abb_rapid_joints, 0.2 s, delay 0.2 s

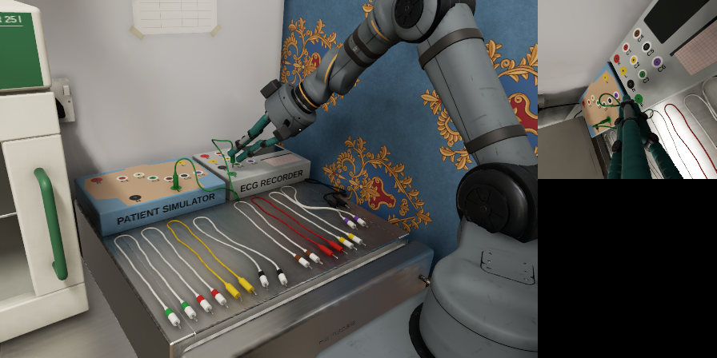R joints 66 -56 35 95 58 37 -76, 693 -100 111, 60 38 -70, 17 -92 -36, 13. Torso joints 698. Camera -55 392 451, 72 -56 -41, -60 -80 5
MoveAbsJ [65.8,-55.6,35.4,94.6,58.4,36.6,-76.3], vmax, fine, tool0;
g_MoveTo 12.9;
Set_torso [698.4];

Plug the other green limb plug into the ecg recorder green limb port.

MoveAbsJ [66.0,-56.1,36.0,94.5,59.2,36.4,-77.0], vmax, fine, tool0;
g_MoveTo 0.0;
